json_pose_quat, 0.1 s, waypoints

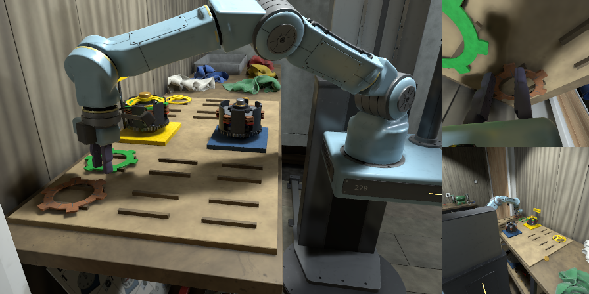R 416 -599 57, 6 -3 -100, 51 86 0, 28. Base. Camera 919 -283 343, -90 -15 -41, -17 99 0
{"arm": {"position": [0.416, -0.599, 0.057], "rotation": [0.033, 0.262, 0.964, -0.009], "gripper": 0.028}, "base": [0.000, 0.000, 0.000]}

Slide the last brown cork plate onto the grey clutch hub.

{"arm": {"position": [0.417, -0.598, 0.033], "rotation": [0.031, 0.264, 0.964, -0.008]}, "base": [-0.001, 0.000, 0.000]}
